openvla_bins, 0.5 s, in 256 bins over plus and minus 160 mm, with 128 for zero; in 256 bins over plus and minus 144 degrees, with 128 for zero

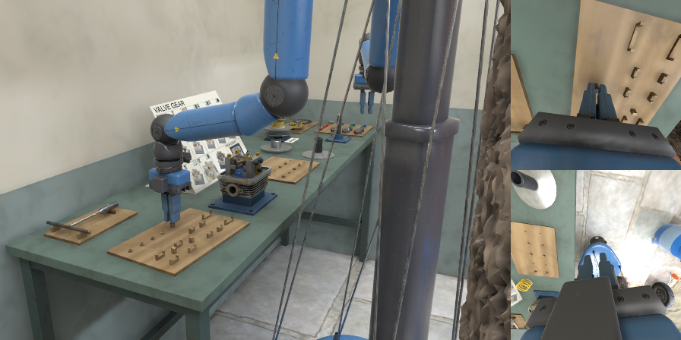R 388 -211 1569, 0 96 29, 99 3 -12, 16. L -210 117 1130, 0 96 30, 87 14 -47, 9. Base. Camera 484, 0 -95 -30

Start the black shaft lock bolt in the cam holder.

128 128 128 128 128 128 41 129 103 122 128 128 128 0 128 128 128
